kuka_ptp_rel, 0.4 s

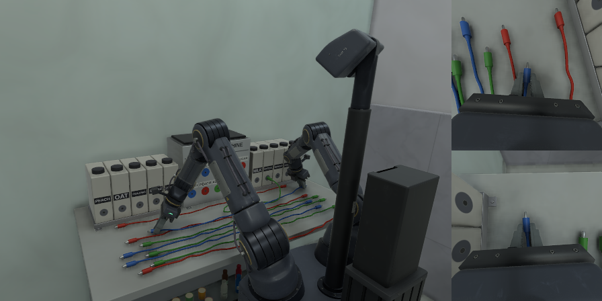R joints -3 51 -37 70 -25 47 82, 574 -485 20, 4 -50 -87, -100 -9 0, 14. L joints -10 40 -20 97 -55 44 106, 527 352 17, 16 48 -86, 95 -32 0, 14. Torso joints 427. Base. Camera -468 657 632, 82 -50 -27, -52 -86 3

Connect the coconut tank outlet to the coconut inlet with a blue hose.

R: PTP_REL {A1 -7.05, A2 -7.55, A3 -1.36, A4 2.43, A5 -1.33, A6 6.72, A7 -1.30}
R: GRIP(0.2)
L: PTP_REL {A1 -1.20, A2 -3.15, A3 1.14, A4 -0.79, A5 1.55, A6 3.50, A7 -3.74}
L: GRIP(0.0)
